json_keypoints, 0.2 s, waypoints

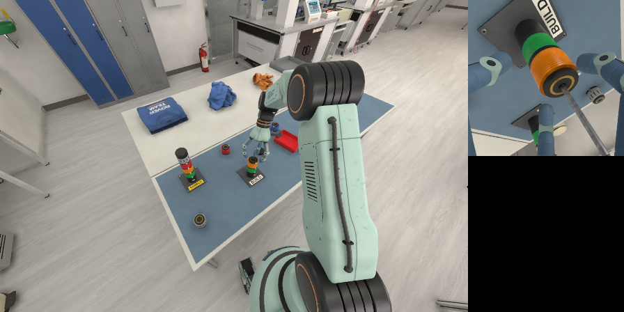R 461 -43 139, -32 26 -91, -67 61 41, 70, tips 0 -45 146, 36 21 146, -36 21 147. Base. Camera 44 188 730, 59 -18 -79, -29 -96 0
{"arm": {"points": [499.1, -74.7, 248.3, 491.0, -70.7, 120.5, 430.2, -15.7, 157.8], "thumb": [0.0, -45.2, 145.8], "index": [36.3, 20.9, 146.5], "middle": [-36.3, 21.1, 146.7]}, "base": [0.0, 0.0, 0.000]}

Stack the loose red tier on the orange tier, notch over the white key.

{"arm": {"points": [514.9, -81.5, 278.3, 506.2, -77.0, 150.8, 446.4, -23.0, 187.5], "thumb": [0.0, -42.3, 147.2], "index": [36.8, 20.9, 146.7], "middle": [-36.5, 21.4, 146.6]}, "base": [-0.2, 0.0, 0.000]}
